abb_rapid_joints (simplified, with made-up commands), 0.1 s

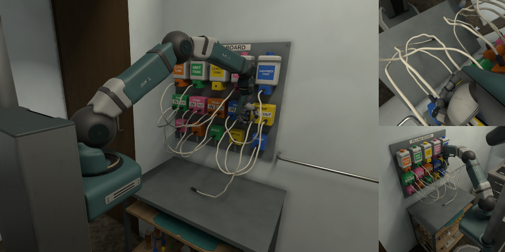R joints 20 44 62 64 -118, 666 -260 349, 21 -64 -74, -2 75 -66, 0, tips 18 37 107, 19 53 108, 7 45 62. Torso joints 803. Base. Camera -251 -489 591, 82 50 -28, 53 -85 3
MoveAbsJ [20.0,44.4,61.6,64.1,-118.4], v10, fine, tool0;
g_MoveTo 0.0;
Set_thumb [18.1,37.2,106.6];
Set_index [18.9,52.8,108.2];
Set_middle [6.8,45.2,62.2];
Set_torso [802.6];
Set_base [0.0,0.0,0.0];

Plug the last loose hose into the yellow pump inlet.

MoveAbsJ [19.9,45.5,59.7,64.9,-118.3], v80, fine, tool0;
g_MoveTo 0.2;
Set_thumb [18.1,44.6,102.4];
Set_index [19.9,45.8,104.0];
Set_middle [6.7,45.2,62.8];
Set_base [0.2,0.0,0.0];
